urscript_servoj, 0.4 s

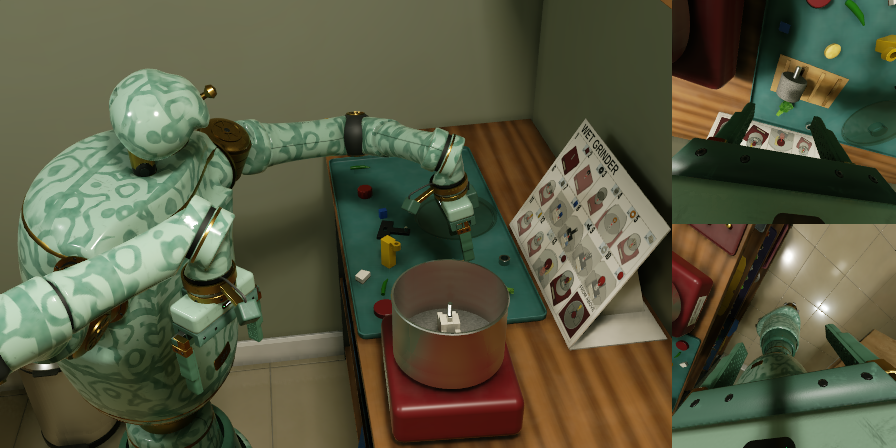R joints 162 55 -122 132 164 -105 116, 312 -228 328, 1 0 -100, -29 -96 -1, 110. L joints 73 56 -55 104 115 -130 -63, 515 341 164, 17 10 -98, -51 86 0, 78. Torso joints 317. Base. Camera 767 -914 1091, -31 76 -57, 94 34 -6
servoj([2.8318, 0.9590, -2.1249, 2.2980, 2.8540, -1.8374, 2.0204]) # right
rq_move(0) # right
servoj([1.2801, 0.9690, -0.9627, 1.8072, 2.0110, -2.2603, -1.1031]) # left
rq_move(74) # left
set_torso([0.317])
set_base([0.000, 0.000, 0.0000])

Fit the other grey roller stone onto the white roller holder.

servoj([2.8319, 0.9579, -2.1251, 2.2987, 2.8537, -1.8373, 2.0212]) # right
servoj([1.1076, 0.9999, -0.8728, 1.8186, 1.8116, -2.1018, -1.3575]) # left
set_base([0.000, 0.000, 0.0004])
